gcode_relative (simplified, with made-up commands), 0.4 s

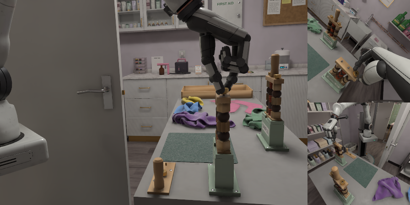R 498 -531 1087, 3 -2 -100, 77 -64 4, 0, tips 7 53 176, 37 80 177, 9 64 98, -14 60 87, -31 58 79. Base. Camera -71 -904 1187, 65 74 -20, 74 -67 -5

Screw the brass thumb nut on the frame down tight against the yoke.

M100 (thumb) 6.2 -1.9 -1.8
M100 (index) -6.4 3.4 0.1
M100 (ring) 0.1 0.2 1.5
